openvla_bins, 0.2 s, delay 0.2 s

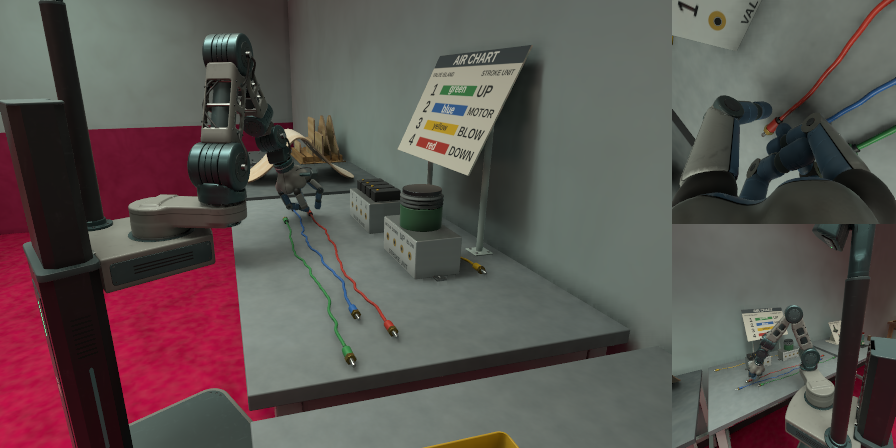R -94 -47 1426, 36 76 54, -90 43 -1, 14, tips 0 -35 158, -15 0 128, 0 -2 148, 23 0 97. Base. Camera 420, -1 -95 -31

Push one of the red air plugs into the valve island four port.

128 132 129 128 128 128 20 128 128 128 128 128 128 128 128 128 128 128 128 128 128 128
